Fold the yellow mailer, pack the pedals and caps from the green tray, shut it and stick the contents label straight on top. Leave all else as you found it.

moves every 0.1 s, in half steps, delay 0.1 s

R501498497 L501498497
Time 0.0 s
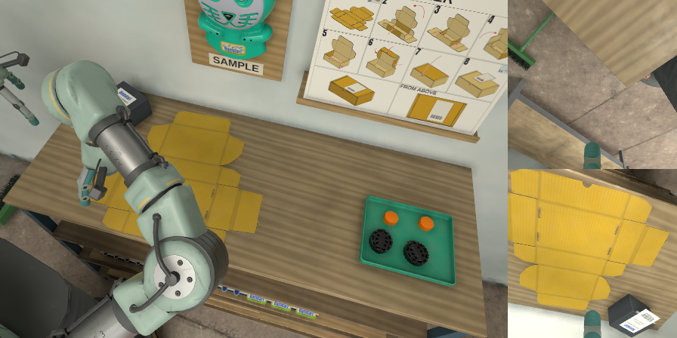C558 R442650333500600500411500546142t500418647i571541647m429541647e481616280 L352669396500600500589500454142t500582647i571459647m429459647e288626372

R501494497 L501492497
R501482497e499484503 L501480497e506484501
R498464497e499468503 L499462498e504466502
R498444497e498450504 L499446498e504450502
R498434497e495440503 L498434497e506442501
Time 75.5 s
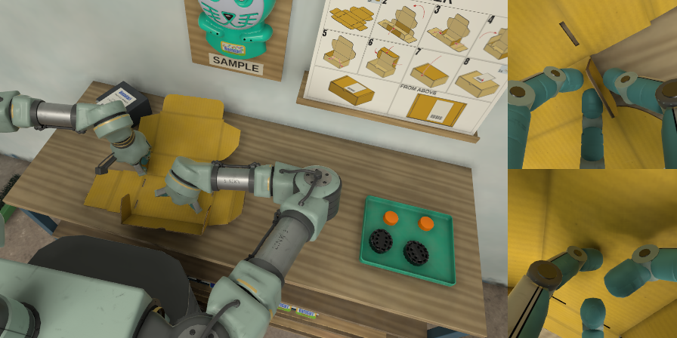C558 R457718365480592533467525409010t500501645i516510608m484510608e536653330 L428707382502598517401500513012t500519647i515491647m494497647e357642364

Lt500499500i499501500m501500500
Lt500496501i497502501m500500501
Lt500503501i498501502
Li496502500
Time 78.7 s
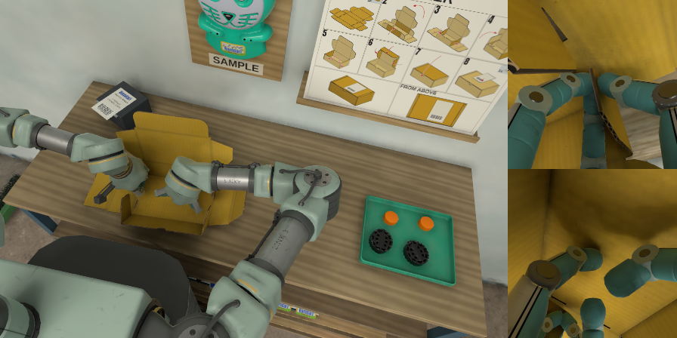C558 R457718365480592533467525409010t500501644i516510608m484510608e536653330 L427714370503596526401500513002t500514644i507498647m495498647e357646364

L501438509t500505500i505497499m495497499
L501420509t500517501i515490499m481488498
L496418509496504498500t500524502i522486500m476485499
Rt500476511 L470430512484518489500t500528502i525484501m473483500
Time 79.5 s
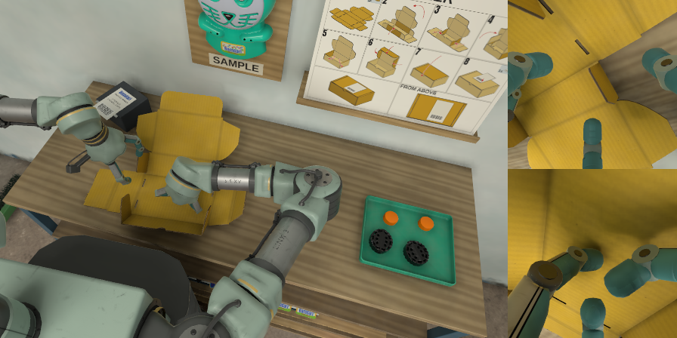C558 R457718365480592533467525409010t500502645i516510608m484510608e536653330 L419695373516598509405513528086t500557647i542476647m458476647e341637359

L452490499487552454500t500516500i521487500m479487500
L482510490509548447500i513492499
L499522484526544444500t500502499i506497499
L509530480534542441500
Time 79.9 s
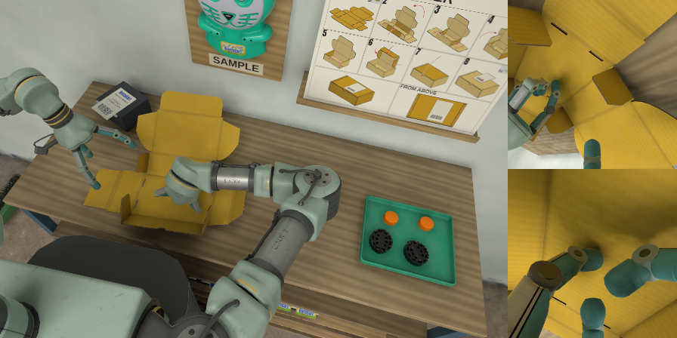C558 R457718365480592533467525409010t500502645i516510608m484510608e536653330 L409692373541591489425540552142t500582647i570460647m430459647e324643348

L512530478537540439500
L513532480534540438500
L514532481535538440500
L511526488529532449500
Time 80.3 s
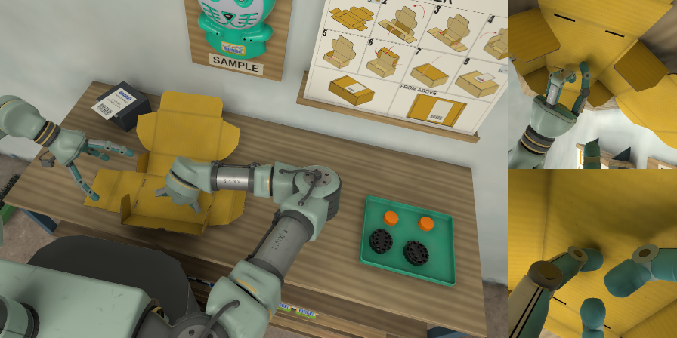C558 R457718365480592533467526409010t500501645i516510608m484510608e536653330 L412697369569572492458548577142t500583646i571459647m429459647e313653336

L509520492523524462500
L507510496512514478500
hold
hold
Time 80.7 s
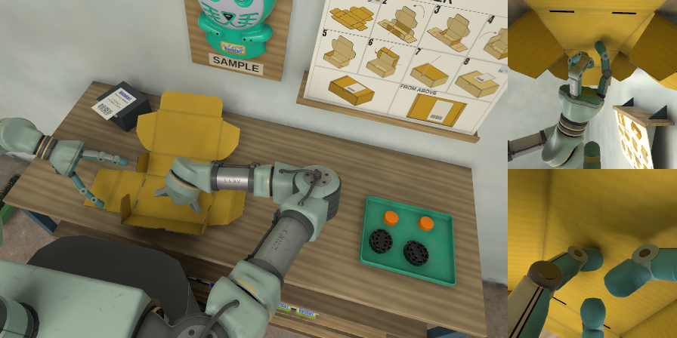C558 R457718365480592533467525409010t500502645i516510608m484510608e536653330 L414700367584553489484543589142t500583646i571459647m429459647e311662330

hold
hold
hold
L503500501
L504500500
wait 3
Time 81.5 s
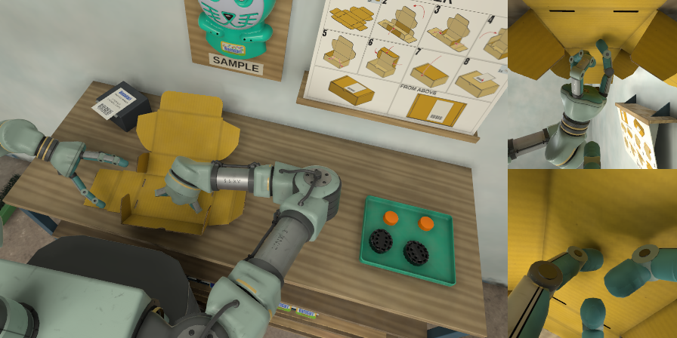C558 R457718365480592533467525409010t500502645i516510608m484510608e536653330 L414700367584553489485543589142t500583646i571459647m429459647e311662330

hold
Lt500504498i504497497m496498497
Lt500513492i512493492m487493492
Lt500521485i520488486m480489486
Lt500522483i521488484m479488484
hold
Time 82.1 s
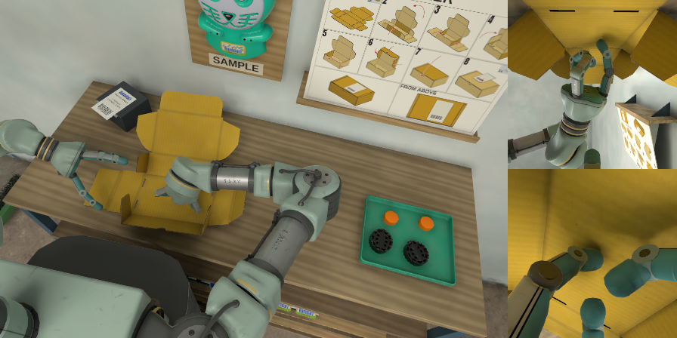C558 R457718365480592533467525409010t500502645i516510608m484510608e536653330 L414700367584553489485543589142t500595639i581453640m419453641e311662330

hold
hold
hold
R506536498 L529518498500500496500e514514510
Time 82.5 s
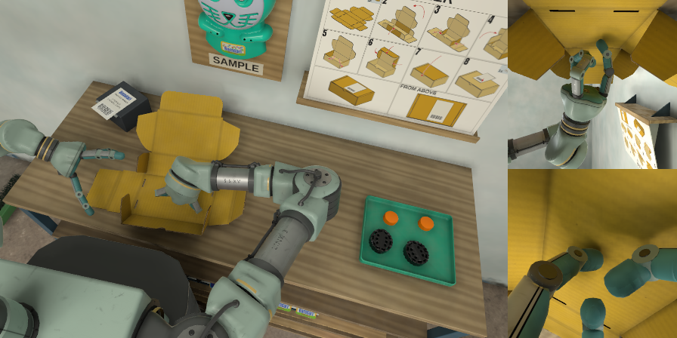C558 R457718365480592533467525409010t500502645i516510608m484510608e536653330 L414700367584553489485543589142t500609627i595445629m405445629e311662330

R506534498 L556536495499500491500e529532520
L577550491498500489500
L577548491498500489500
L570534491
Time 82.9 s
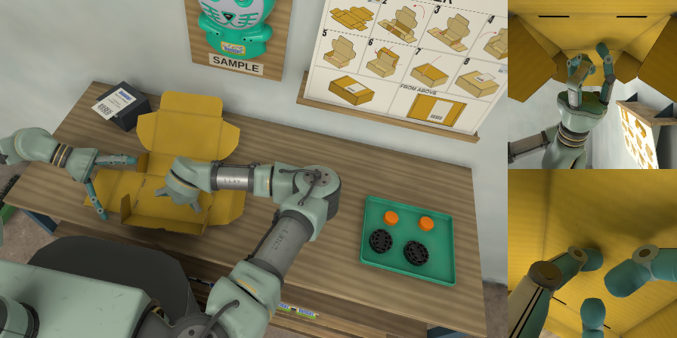C558 R457718365480592533467525409010t500502645i516510608m484510608e536653330 L425707366587548488487544589142t500609627i595445629m405445629e317668334

L563520491
L551508494
L542502495
L529500498
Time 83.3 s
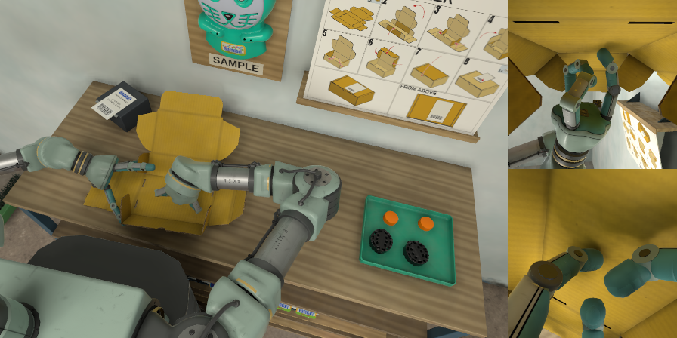C558 R457718365480592533467525409010t500501645i516510608m484510608e536653330 L434710365588547488488544589142t500609627i595445629m405445629e323672337

L524500497
hold
hold
hold
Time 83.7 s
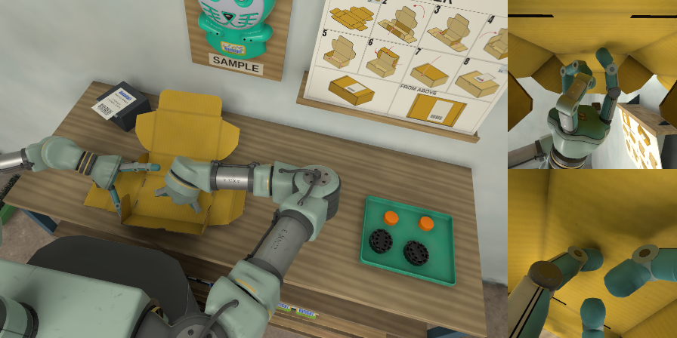C558 R457718365480592533467525409010t500502645i516510608m484510608e536652330 L436710365587548489487544589142t500609627i597445628m405445629e324672339

L510496496500500496500m504502503
L508492497500500493500m511507508
L506490498499500491500
L503488498499500491500m510506507
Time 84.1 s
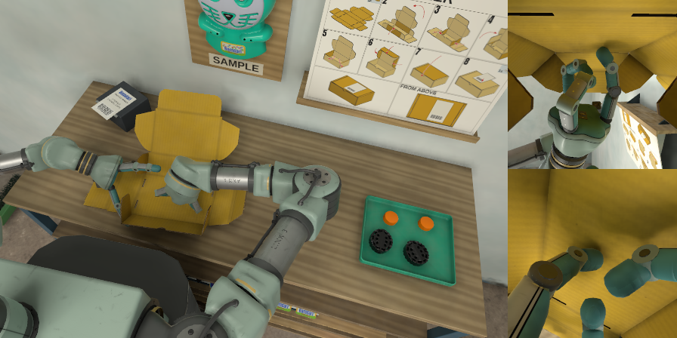C558 R457718365480592533467525409010t500502645i516510608m484510608e536652330 L436710365588547488488545589142t500609627i597446628m411449634e324672339

L503486498499500491500m509505507
L502486499500500493500t500496503i493501505m506503504
L502484499500500493500t500486510i480509515m521512509
L500484500500500493500t500475514i465517520m537521509
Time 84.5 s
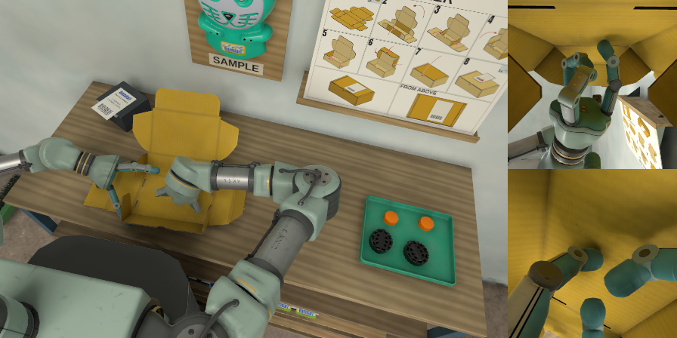C558 R457718365480592533467525409010t500502645i516510608m484510608e536652330 L435708364590543488490545588142t500607628i595448630m424456642e323674337

L503482501500500493500t500472514i461519520m541524507
L506482498499500491500t500469514i459521516m537521503
L509482499t500464514i455524511m531518500
L507482500499498491500t500463513i458524508m522512496
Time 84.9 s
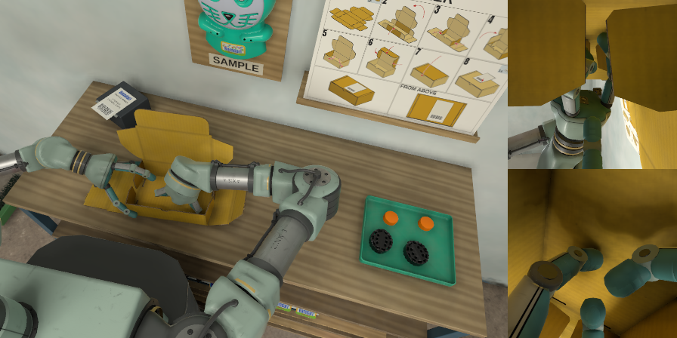C558 R457718365480592533467525409010t500501645i516510608m484510608e537652330 L434706364591540488491546588120t500586641i571459644m469482650e322674335

L506480501499500491500t500465509i464522506m509505494
L506478498t500473507i475517507m491495498
L507474496497502492500t500480506i479513507m478488502
L506474494497502492500t500484505i484512506m476486503
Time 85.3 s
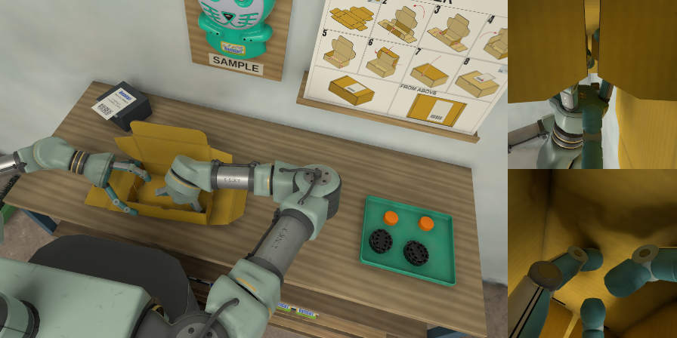C558 R457718365480592533467525409010t500501645i516510608m484510608e537652330 L433706366592537489492546588115t500585644i571457644m475485646e321675334

L506474494497502492500t500485505i487510506m481489501
L504478495497504492500t500485505i489508505m487492499
L504480495497502492500t500486505i490506504m491495499
Rt500477511 L504484495497502492500t500488504i490506504m493496499
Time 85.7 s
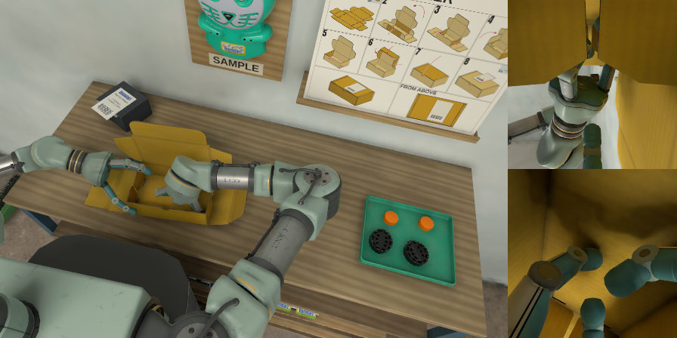C558 R457718365480592533466525409010t500501645i516510608m484510608e537652330 L433703365594533489494547588135t500587643i573457644m452472648e320675333

L502484496498502494500t500489505i491505504m495497500
L501486497500502493500i492504504m496498500
L501486497t500490504
R504536500t500476510 L501488497498500494500i493504503m498499500
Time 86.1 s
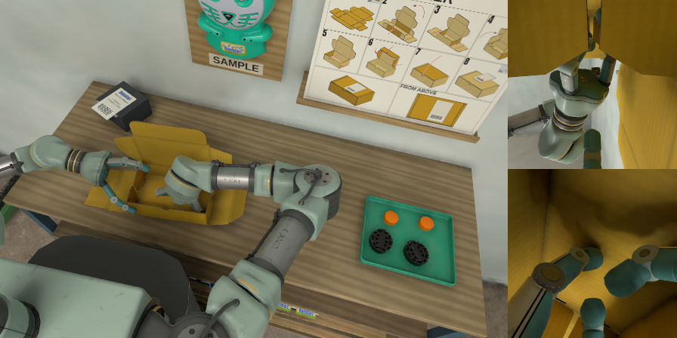C558 R457718365480592533466525409010t500502646i516510608m484510608e537652330 L433702365595530488496548588139t500587643i572457644m446469648e320676332

Rt500475510 Li494504503
hold
Rt500475509 Lm499499499
Lt500491503
hold
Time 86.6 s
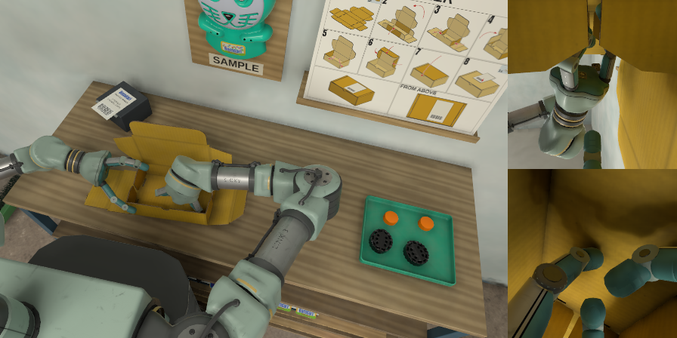C558 R457718365480592533467525409010t500502646i516510608m484510608e536652330 L432701365595528488497548587140t500586643i573457644m444468647e320677331

Rt500475510 Lm499500500
Rt500476510
Lt500509496i500501502
Lt500511495i497504504m501500500
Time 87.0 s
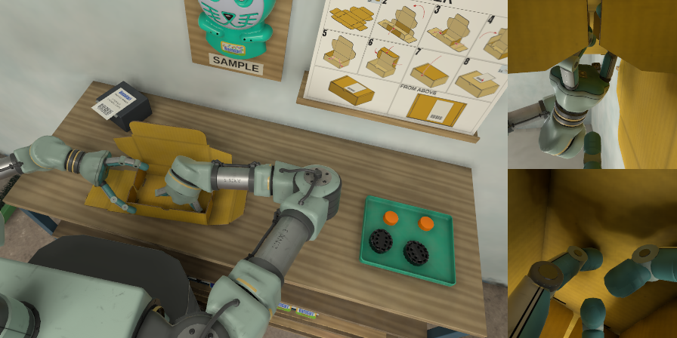C558 R457718365480592533467525409010t500501645i516510608m484510608e536652330 L432701365595528488497548587142t500588643i574457644m443468647e320677331

Li494506505
Rt500477510
R504534500 Lt500497502i488507506
Rt500478509 L502498503t500492505i485506506
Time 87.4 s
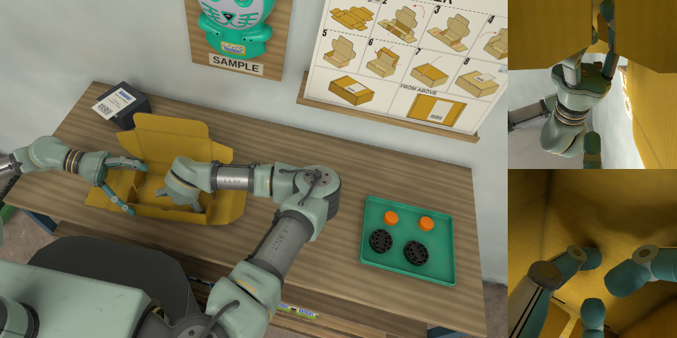C558 R457718365480592533467525409009t500500646i516510608m484510608e536652330 L432700364595528487497548587142t500599637i576458645m444467647e320677331

Lt500486508i484505506
hold
Rt500479510
Rt500479510 Lt500504498i502501499
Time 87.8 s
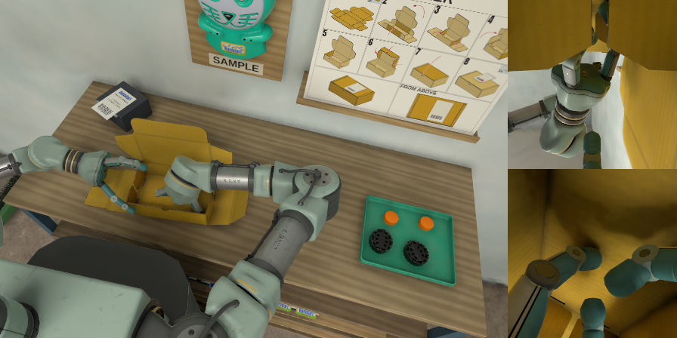C558 R457718365480592533466525409009t500500645i516510608m484510608e536652330 L432701365595528488497548587142t500592642i572457646m444467647e320677331

Lt500507495i503503498
Lt500508494i504504498
Li501505499
Rt500480510 Lt500498501i497505502
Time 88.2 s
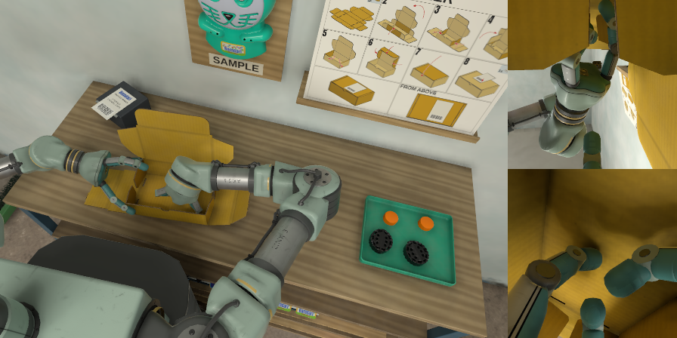C558 R457718365480592533466525409009t500500645i516510608m484510608e536652330 L433700365595528488497549587142t500602635i577458643m444467647e320677331

Lt500491506i494505504
hold
hold
L502500499i496499502
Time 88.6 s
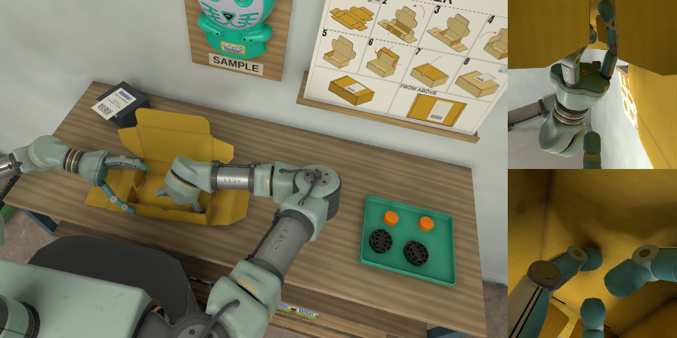C558 R457718365480592533466526409010t500501645i516510608m484510608e536652330 L432700365595528488497549587142t500598637i575458644m444467647e320677331

Lt500493505i495499503
Li493499503
Li491502505
L504498500t500494503i489505505
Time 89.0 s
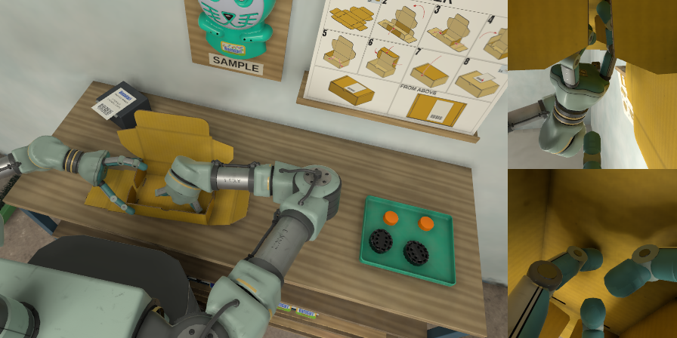C558 R457718365480592533466525409010t500501645i516510608m484510608e536652330 L432701365595528489496548588142t500596639i574454645m444467647e319677331

Rt500480510 Li488509505
hold
hold
hold
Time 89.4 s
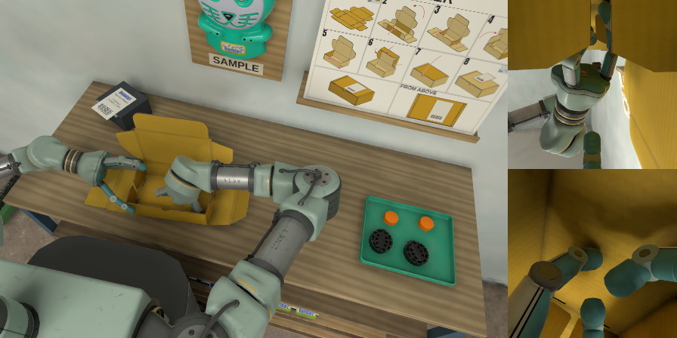C558 R457718365480592533466526409010t500501646i516510608m484510608e536652330 L432701365595528488497548588142t500595640i570457646m444467647e319677331

R503520498 L506500501
R503504498 L506502501
R503474493
R501440490499498498500t500481507 L506502498
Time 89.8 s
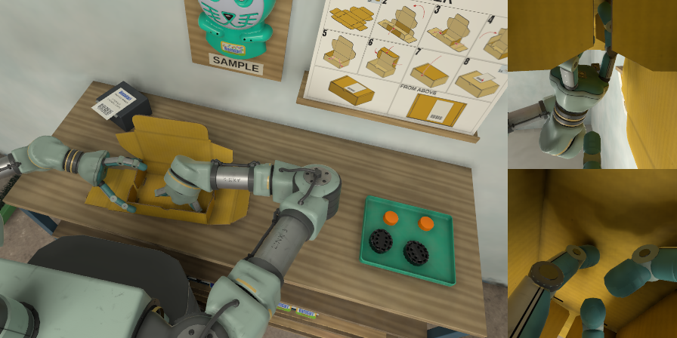C558 R457717365481593532466524409016t500490652i516510608m484510608e536651331 L432701366595528488497548588142t500595640i568458647m444467647e319677331

R497400481500496500500t500494502
R499378472498496501500t500513495
R517386468492514505500t500518493e522424491
R542406469479536508500t500515493e537444479
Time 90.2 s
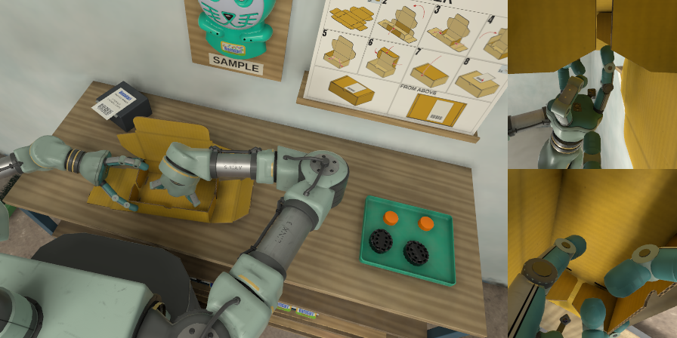C558 R458699361480593531466523409014t500493651i516510608m484510608e538639331 L432701365595528488497548588142t500595640i566458648m444467647e319677331

R565428471471556514500e549464465
R576442474465566515500
R582460479465570520500
R580476485465570520500
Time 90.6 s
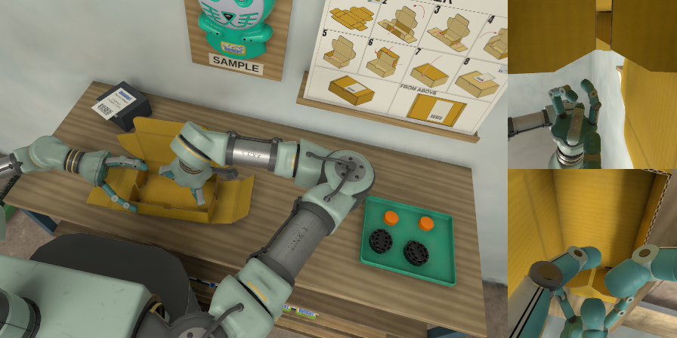C558 R468689357482596521438506421009t500500647i516510608m484510608e545634326 L432701365595528488497548587142t500595640i566458648m444467647e320677331

R579488490467570523500
R578492496467570523500
R578494496467572523500
R579494495467572523500
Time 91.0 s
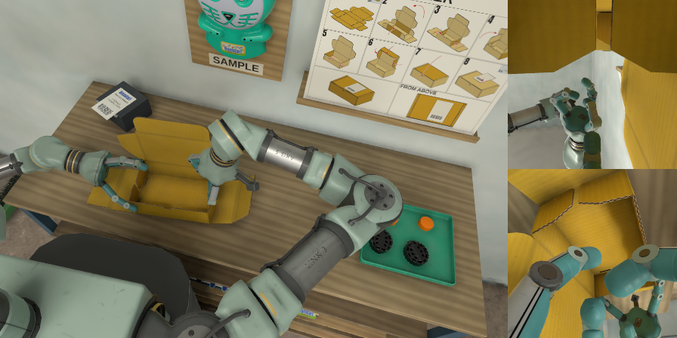C558 R483687356474596510410479461009t500500647i516510608m484510608e558639313 L432701365595528488497548587142t500595640i566458648m444467647e320677331

R578494493469572522500
R580498492470568524500
R588514494477550531500
R597536496487532539500
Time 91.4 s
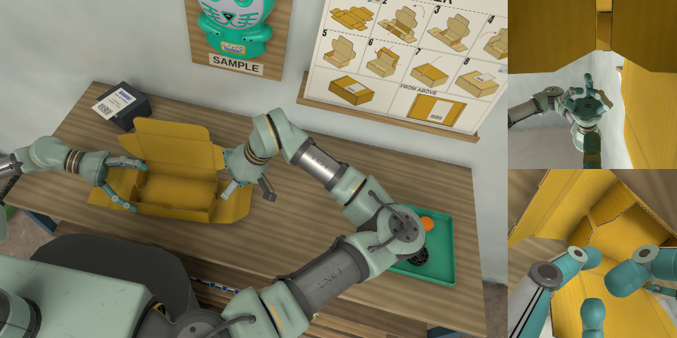C558 R495686355465593505406465501009t500500647i516510608m484510608e564642304 L432701365595528488497548587142t500595640i566458648m444467647e320677331

R598562497497514544500
R586580498504506545500
R554602499506500543500
R523612499507500541500
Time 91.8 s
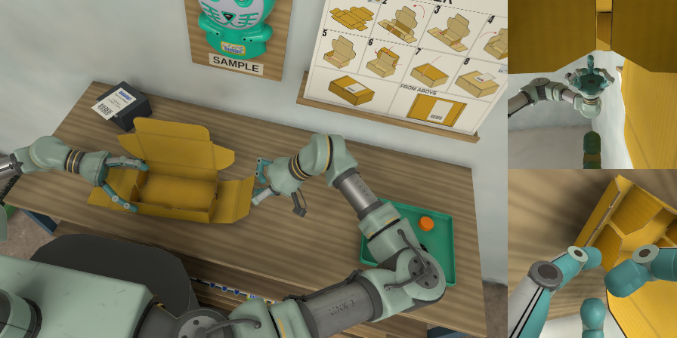C558 R511697355442581507420442511009t500500647i516510608m484510608e571650287 L432701365595528488497548587142t500595640i566458648m444467647e320677331

R502588499505500527500
R496548498504502514500
R496512498502500503500
hold
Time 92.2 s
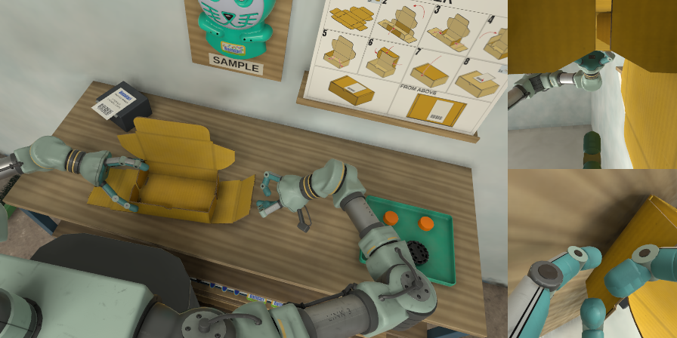C558 R512711355430571509430429509009t500500647i516510608m484510608e571659282 L432701365595528488497548587142t500594640i566458648m444467647e320677331

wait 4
R499496498
hold
hold
Rt500495500i493496503m507495503
Rt500486503m507496503
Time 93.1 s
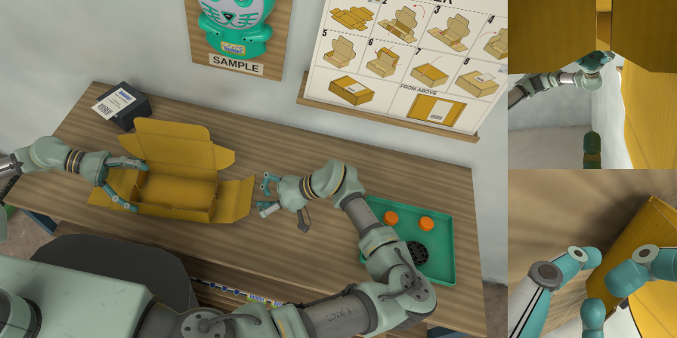C558 R512711355430571509430429509009t500500647i516510608m484510609e571659282 L432701365595528488497548587142t500594640i566458648m444467647e320677331

Rt500486503i494496503m505497503
Rt500486502i498499505m501499505
Rt500486501i500500506m500500506
Rt500486501i501501506m499500506
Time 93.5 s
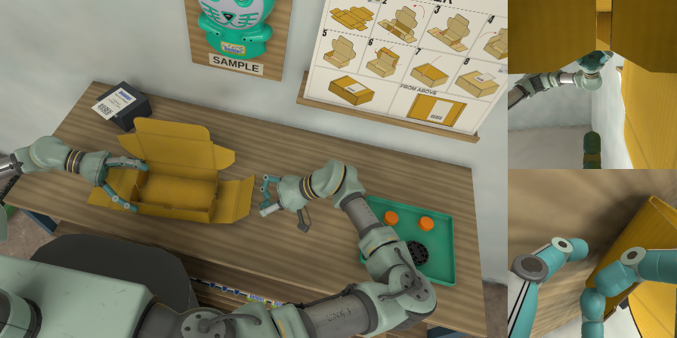C558 R512711355430571509430429509009t500485649i510506612m490506613e571659282 L432701365595528488497548587142t500594640i566458648m444467647e320677331

Rt500491500i502501506m499501506
Rt500496499i502501506m498501506
Rt500500498i502501506m498501506
Rt500502498i502501506m498501506
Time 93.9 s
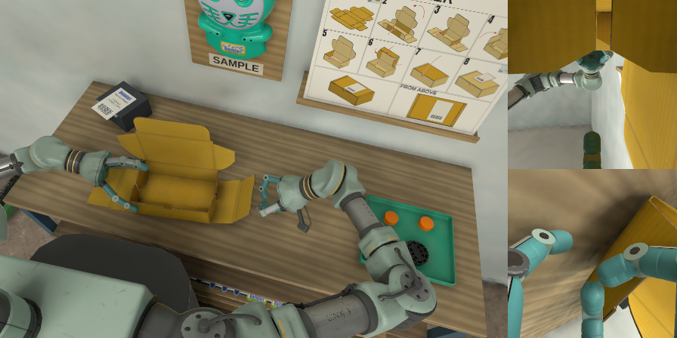C558 R512711355430571509430429509020t500473650i511507620m488507621e571659282 L432701365595528488497548587142t500594640i566458648m444467647e320677331

Rt500504498i503501506m498501506
Rt500504497i503501506m497502506
Rt500504497i503502506m497502506
Rt500487500i492496502m508495502
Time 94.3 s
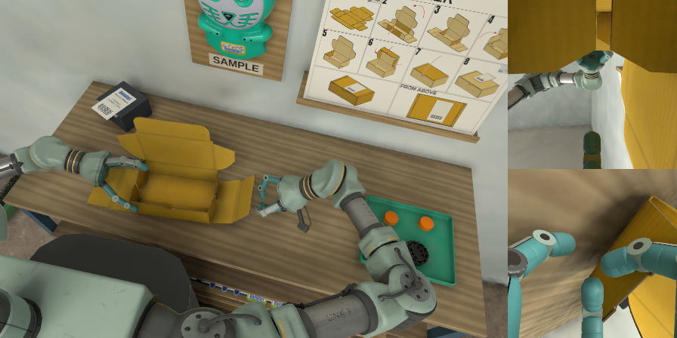C558 R512711355430571509430429509023t500477646i515508629m485509629e571659282 L432701365595528488497548587142t500594640i566458648m444467647e320677331

Rt500487499i492496502m508496502
Rt500512495i494496503m506497503
Rt500527492i499499504m500500504
Rt500527491i502501505m498501505
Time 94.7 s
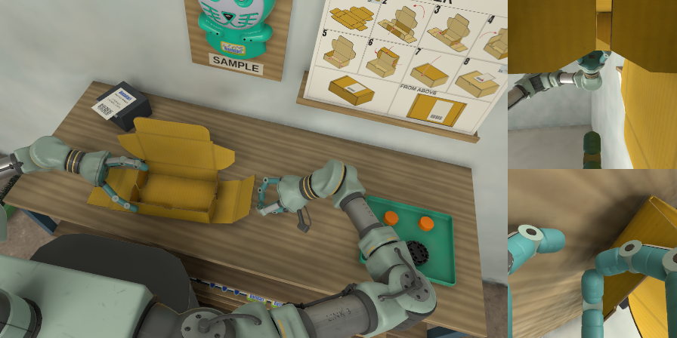C558 R512711355430571509430429509018t500470645i509505632m491506633e571659282 L432701365595528488497548587142t500594640i566458648m444467647e320677331

Rt500525488i503502505m497502505
Rt500523485i504502505m496502505
Rt500522484i504502505m496502505
Rt500520481i504502505m496502505
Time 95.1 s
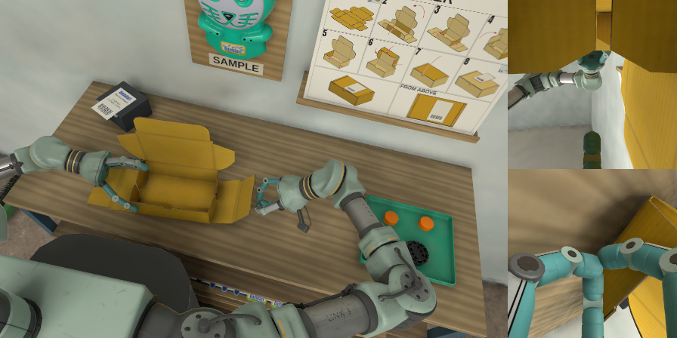C558 R512711355430571509430429509011t500509629i513508639m487508640e571659282 L432701365595528488497548587142t500594640i566458648m444467647e320677331

Rt500516481i504502505m496502505
Rt500510484i504502505m496502504
Rt500505488i503502503
hold
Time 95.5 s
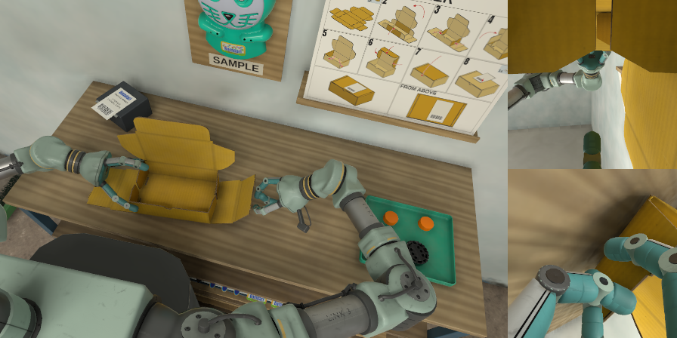C558 R512711355430571509430429509029t500527609i518510645m482510645e571659282 L432701365595528488497548587142t500594640i566458648m444467647e320677331

hold
R472498504501500509500
R443500510503500517500
R422496516502500522500
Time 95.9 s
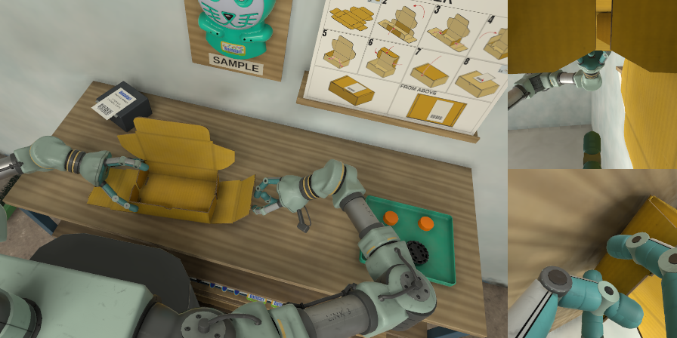C558 R511711355429570509430429509032t500529602i519511646m481511646e570660282 L432701365595528488497548587142t500594640i566458648m444467647e320677331

R424486515504500521500
R428470513503500519500m499501501
R430458509503500517500
R435458506501500513500i501501501
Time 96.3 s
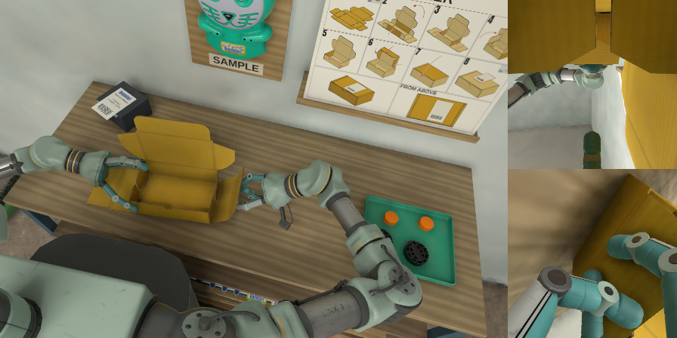C558 R498709358421560510440420507032t500528603i519511646m481511646e567665285 L432701365595528488497548587142t500594640i566458648m444467647e320677331

R441462504501500509500m498502501e492504524
R448470504m498503501e493498526
R453476504501500497500m498504501
R464482504500500493500m498504500
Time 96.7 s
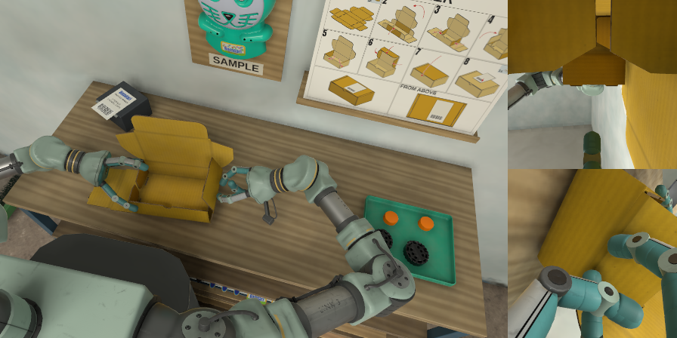C558 R486702359417555510445417507034t500529602i520512647m480511647e566665290 L432701365595528488497548587142t500594640i566459648m444467647e319677331

R475488502499500491500m499503500
Rm500501499
Ri500499499m501498499
Rm502496500
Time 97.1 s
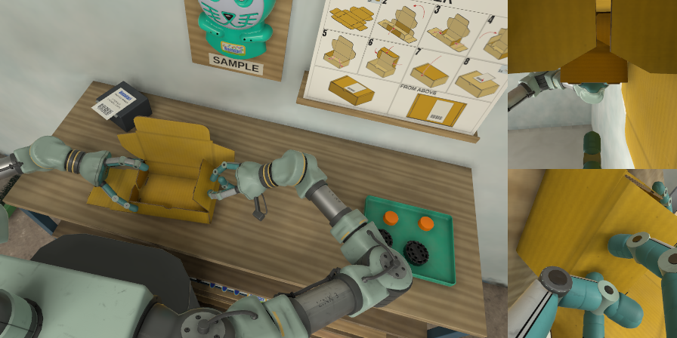C558 R482700360419558510442419507035t500528603i520512647m479514647e565664292 L432701365595528488497548587142t500594640i566459648m444467647e319677331

Ri500499499m501497500
hold
Ri500501500m500498501
hold
R499500498i500501501 L501496497
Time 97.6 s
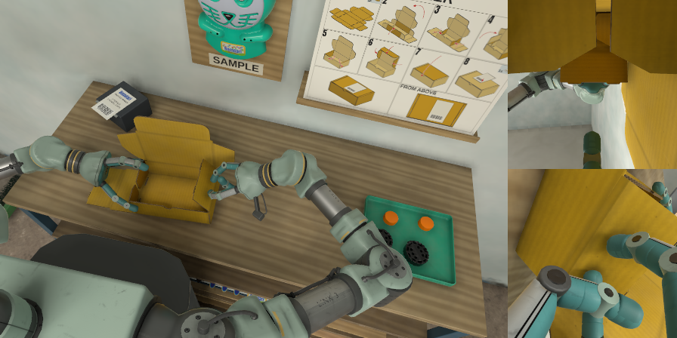C558 R482701360420558510442419507033t500529602i520511646m481511646e565664292 L432701365595528488497548587142t500594640i566459648m444467647e319677331

Rm499499501 L501496494
Rm498500500
Rm497500500
Rm496501499
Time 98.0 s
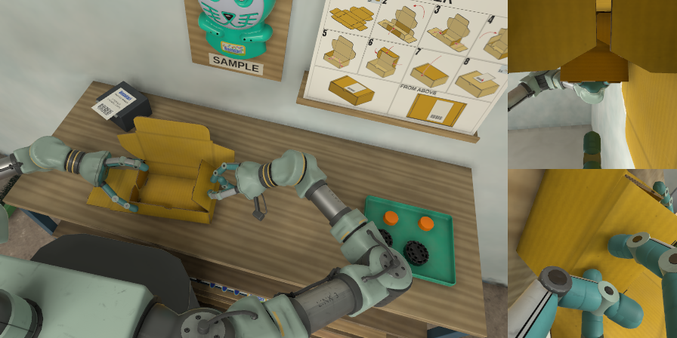C558 R482701360420558510442419507033t500529602i520512647m481511647e565664292 L432701365595528488497548587142t500595640i566459648m444467647e319677331

hold
Ri500499500
Rm501500500 Lt500481509i496505502m507505501
Ri500499499m502500500 Lt500475510i487510504m516509501
